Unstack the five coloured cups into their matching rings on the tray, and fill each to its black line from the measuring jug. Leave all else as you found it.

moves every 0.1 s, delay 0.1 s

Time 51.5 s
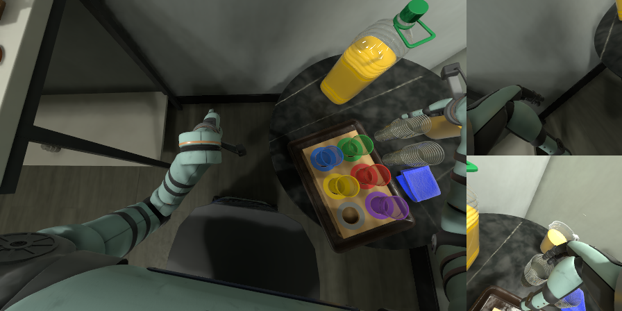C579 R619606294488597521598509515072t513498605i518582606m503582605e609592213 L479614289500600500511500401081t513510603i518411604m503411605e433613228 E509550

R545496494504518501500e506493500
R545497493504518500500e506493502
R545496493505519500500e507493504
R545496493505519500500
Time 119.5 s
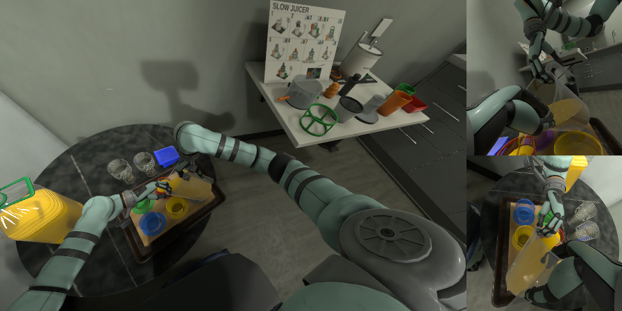C556 R486638311552584485416554506049t513509605i517571606m503571606e554595303 L463657300573568507465547419000t513466604i517456605m504455604e422614211 E471539

hold
hold
R500496499
R501495499500501503500 L502496498500500502500
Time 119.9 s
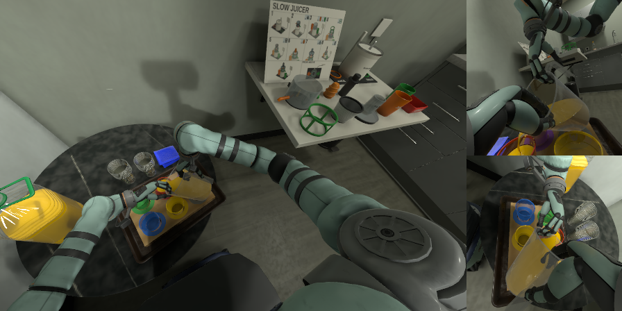C556 R486638311552584485416554506049t513509605i517571606m503571606e554595303 L463657300573568507465547419000t513466604i517456605m504455604e422614211 E471539

R503494499500501505500 L503494498501500504500
R505495499501500508500 L504493498501501505500
R506497499501500509500 L504493499500501506500
R505497499501501508500 L504494499500500506500
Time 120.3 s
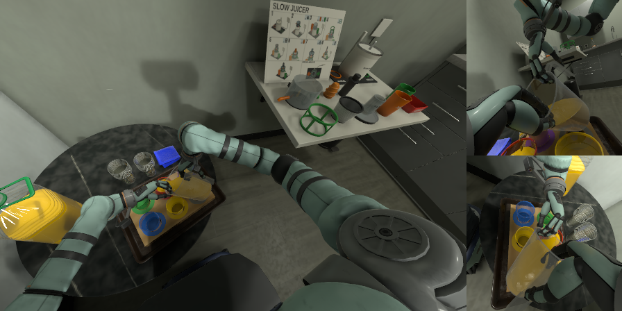C556 R487637310548587485413549506049t513510605i517571606m503571606e558597302 L463655299570571508462546420000t513466604i517456605m504455604e421613210 E471539

R503496499501501506500 L503495498501500505500
hold
R500496500
hold
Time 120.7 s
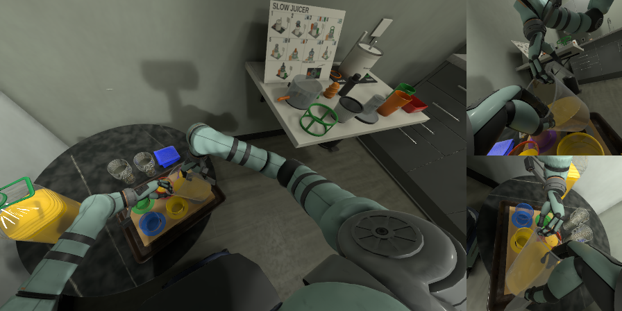C556 R489638310542590486410543506049t513509605i517571606m503571606e562598300 L463654299565576508459544420000t513466604i517456605m504455604e418613209 E471539

hold
hold
hold
hold
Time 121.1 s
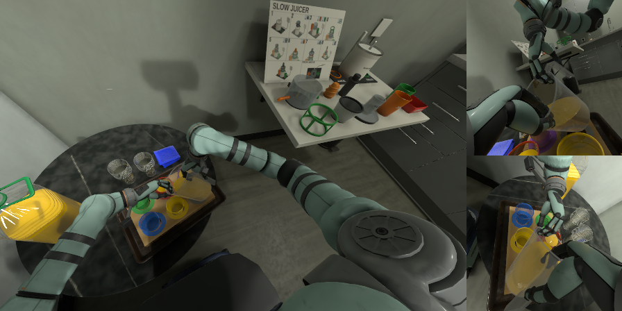C556 R489638310542590486410543506049t513509605i517571606m503571606e562598300 L464654299565576508459544420000t513466604i517456605m504455604e418613208 E471539

hold
hold
hold
hold
